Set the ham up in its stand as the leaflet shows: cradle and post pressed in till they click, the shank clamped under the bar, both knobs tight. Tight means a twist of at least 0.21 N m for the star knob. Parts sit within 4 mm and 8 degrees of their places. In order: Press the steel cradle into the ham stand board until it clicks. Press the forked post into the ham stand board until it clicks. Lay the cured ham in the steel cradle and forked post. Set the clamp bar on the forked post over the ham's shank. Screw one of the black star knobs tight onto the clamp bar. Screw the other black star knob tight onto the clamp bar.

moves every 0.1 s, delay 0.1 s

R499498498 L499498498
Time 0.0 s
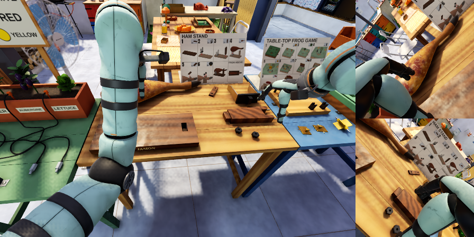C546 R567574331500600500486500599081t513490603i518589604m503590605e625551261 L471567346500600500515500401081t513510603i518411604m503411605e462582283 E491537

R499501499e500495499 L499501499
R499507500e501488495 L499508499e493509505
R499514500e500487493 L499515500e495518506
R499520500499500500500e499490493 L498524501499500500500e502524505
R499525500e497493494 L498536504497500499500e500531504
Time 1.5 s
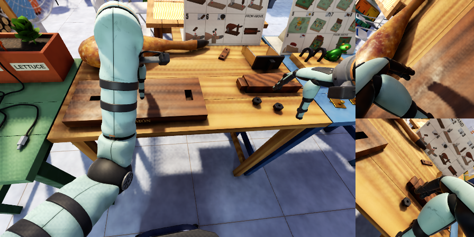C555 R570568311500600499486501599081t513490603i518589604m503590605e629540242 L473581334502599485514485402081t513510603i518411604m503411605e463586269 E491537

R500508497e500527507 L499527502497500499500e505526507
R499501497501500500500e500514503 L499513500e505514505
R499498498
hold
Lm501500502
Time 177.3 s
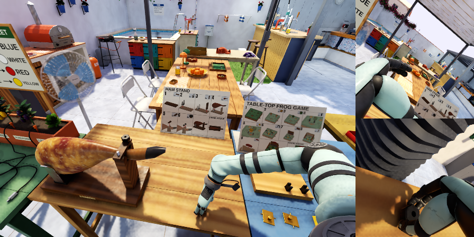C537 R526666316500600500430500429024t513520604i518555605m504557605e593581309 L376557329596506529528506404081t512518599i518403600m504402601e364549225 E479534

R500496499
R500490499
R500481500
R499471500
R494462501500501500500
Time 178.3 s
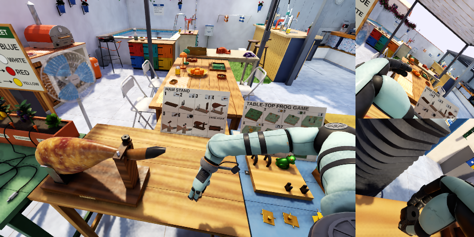C537 R517637318500600500427500431024t513520604i518555605m504557606e595565313 L376557329596506529528506404081t512518599i518403600m504402601e364549225 E479534

R475446505499504501500e488478509
R476446505500503501500e486478509
R476446505500503500500e485478509
R476446505499504500500e482479509
R473450505499504501500e480480509
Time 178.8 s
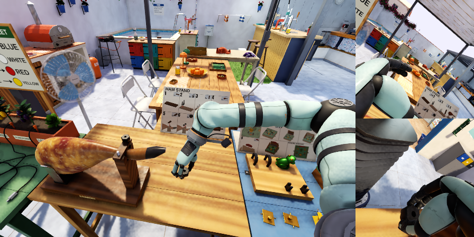C537 R503607321500600500423500437024t513520604i518555605m504557606e588551317 L376556329596506529528506404081t512518599i518403600m504402601e364549225 E479534

R468458506500504501500e471482512
R460471508500504500500
R452484511500503500500
R446493512500503501500
R444498512501504501500
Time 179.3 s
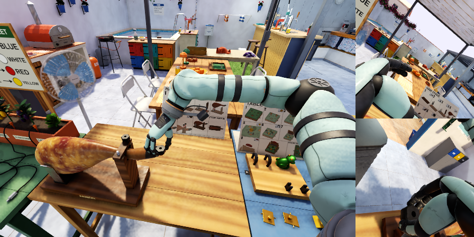C537 R483588326501600499418500442024t513520604i518555605m504557606e570543325 L376556329596506529528506404081t512518599i518403600m504402601e364549225 E479534

R444500512501504501500
R446501511501504501500e443502502
R454504509501504501500
R466509507
R481512505
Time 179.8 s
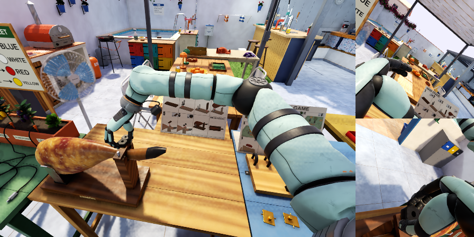C537 R453589333501600498415500448024t513520604i518555605m504557606e541545327 L376557329596506529528506404081t512518599i518403600m504402601e365549225 E479534

R494511502501501501500
R501508501
R502503500
hold
hold
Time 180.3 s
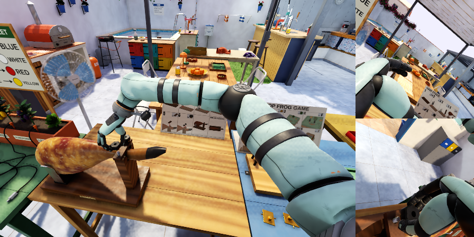C537 R447594334500600499414500449024t513520604i518555605m504557606e535548327 L376557329596506529528506404081t512518599i518403600m504402601e365549225 E479534

R502502498
R503505498
R503505499
R502504499
R502503499
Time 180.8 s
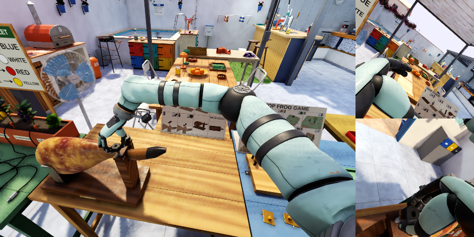C537 R448596334500600499414500449024t513520604i518555605m504557606e536549327 L376557329596506529528506404081t512518599i518403600m504402601e365549225 E479534

R502503499
R501503498
R501503498
R501503499
R501503499
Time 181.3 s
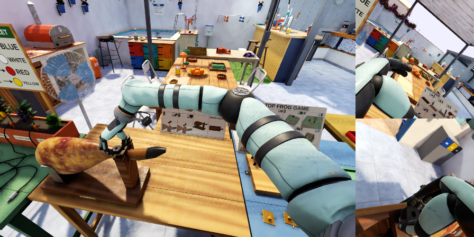C537 R448599334500600499414500449024t513520604i518555605m504557606e536551327 L376557329596506529528506404081t512518599i518403600m504402601e365549225 E479534

hold
hold
R501500499500512500500
R500500499500524500500e514485501
R500499499500529500500
